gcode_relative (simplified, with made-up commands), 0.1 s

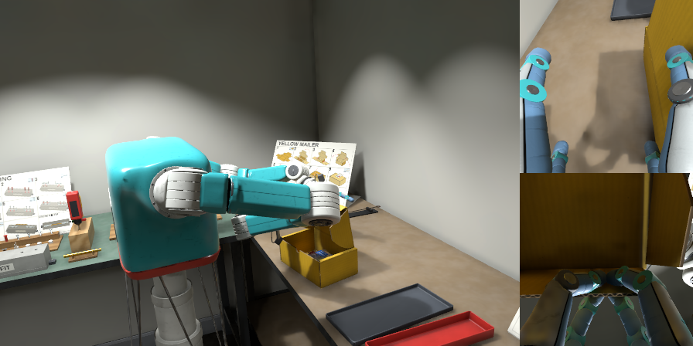R 434 -62 1021, 99 14 5, -14 68 72, 4, tips 0 -9 122, 9 0 122, 0 9 121, -9 0 121. L 569 -27 949, 25 -78 -58, -73 -54 41, 126, tips 0 76 122, 73 0 123, 0 -73 123, -73 0 123. Base. Camera -112 -1151 1461, 34 91 -26, 93 -37 -8

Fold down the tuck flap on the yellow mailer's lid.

T1 G91 G1 X-0.8 Y-0.1 Z-1.7 A0.2 B-0.3 C0.4 S0.0
T1 M100 (thumb) 0.0 1.1 -1.3
T1 M100 (index) -1.2 0.0 -1.2
T1 M100 (middle) 1.0 -1.0 -1.0
